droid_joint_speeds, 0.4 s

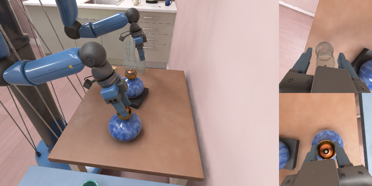R joints -6 -9 119 0 -87 0, 452 -178 140, 38 4 -92, 10 -100 0, 48. L joints 11 -5 115 0 -95 1, 445 284 130, 25 5 -97, 20 -98 0, 72. Torso joints 773. Base. Camera 562 -578 552, -11 77 -63, 99 16 2

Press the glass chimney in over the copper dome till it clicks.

[0.00, 0.00, 0.00, 0.00, 0.00, 0.00, 0.49, 0.00, -0.01, -0.03, 0.00, 0.03, 0.00, 0.24, 0.000, 0.000, 0.000, 0.000]
